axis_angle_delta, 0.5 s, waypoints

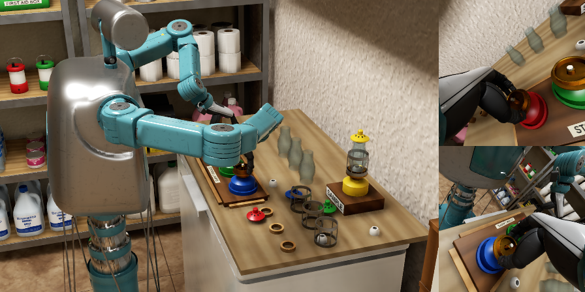R 424 -154 114, 1 1 -100, -37 93 1, 47, tips 15 12 124, 21 74 125, 5 74 124. L 433 82 113, 3 0 -100, -98 -19 -3, 48, tips 14 -10 124, 21 -73 126, 4 -74 124. Base. Camera -38 -1675 957, 22 87 -44, 97 -26 -2

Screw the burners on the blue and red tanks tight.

right position: 0.3 -0.2 -1.7; rotation: -0.01 0.01 -1.00 50.4; gripper: 4.5; thumb: 0.0 0.2 0.0; index: 0.0 -0.5 0.0; middle: 0.0 0.3 0.2
left position: -0.6 -0.1 -1.9; rotation: 0.02 0.04 -1.00 47.0; gripper: 3.3; thumb: 0.1 -0.1 0.0; index: 0.0 0.3 -0.1; middle: 0.0 0.3 0.2
base: 0.0 0.0 0.0
